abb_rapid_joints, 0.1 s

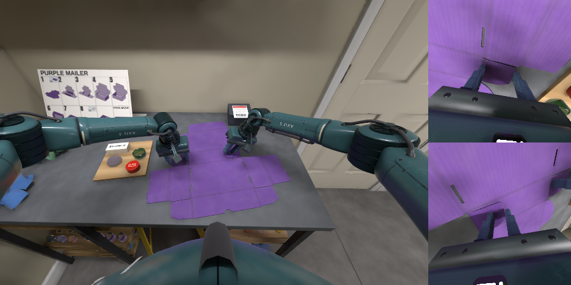R joints 78 20 -98 60 -76 54 -156, 589 -54 27, 10 43 -90, -17 90 41, 25. L joints 82 31 -104 82 -102 64 -113, 543 156 19, 17 -3 -98, -19 98 -6, 60. Torso joints 407. Base. Head 1 43. Camera 109 2 520, 73 1 -68, 2 -100 0
T_ROB_R: MoveAbsJ [77.8,20.4,-97.6,60.2,-75.6,53.8,-155.9], vmax, fine, tool0;
T_ROB_R: g_MoveTo 24.6;
T_ROB_L: MoveAbsJ [82.4,31.4,-104.2,82.4,-101.7,64.2,-113.2], vmax, fine, tool0;
T_ROB_L: g_MoveTo 60.3;
Set_torso [406.5];
Set_base [0.0,0.0,0.0];
Set_head [1.0,42.9];

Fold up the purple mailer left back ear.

T_ROB_R: MoveAbsJ [76.2,19.5,-97.6,58.3,-75.3,53.1,-157.5], vmax, fine, tool0;
T_ROB_R: g_MoveTo 25.6;
T_ROB_L: MoveAbsJ [82.4,34.2,-101.8,84.5,-99.7,61.2,-114.6], vmax, fine, tool0;
T_ROB_L: g_MoveTo 58.2;
Set_torso [405.6];
Set_head [0.9,42.8];
